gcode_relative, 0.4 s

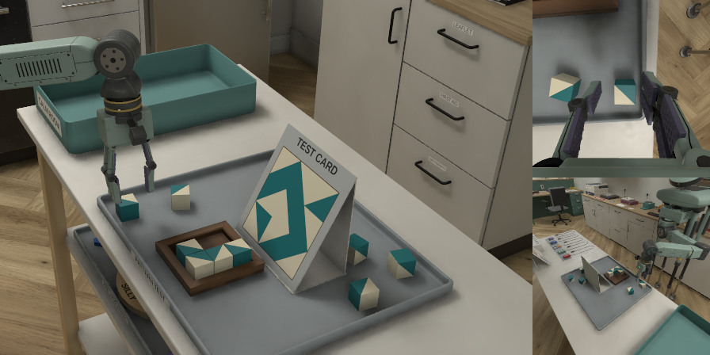R 664 177 82, 0 -12 -99, -100 1 0, 52. Base. Camera 334 -933 828, 40 74 -53, 89 -46 4

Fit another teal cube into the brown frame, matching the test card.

G91 G1 X-5.5 Y17.6 Z-6.8 A5.1 B-0.1 C-0.8 S52.3
